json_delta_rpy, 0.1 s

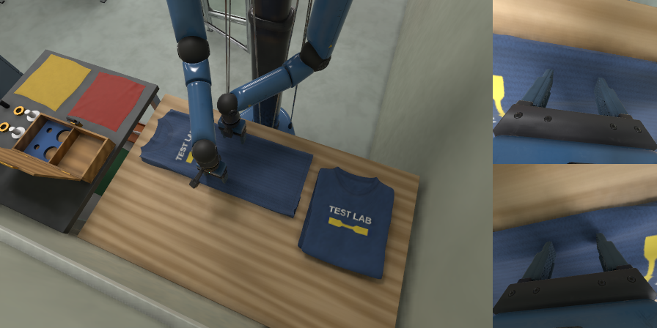R 490 0 840, 0 0 -100, -2 -100 0, 69. L 310 2 840, 0 0 -100, 1 100 0, 70. Base. Camera 731 264 1759, -33 -17 -93, -37 93 -4

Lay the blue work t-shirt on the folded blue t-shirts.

{"right": {"position": {"x": -0.2, "y": 0.1, "z": -4.9}}, "left": {"position": {"x": 0.1, "y": 0.1, "z": -5.3}}}
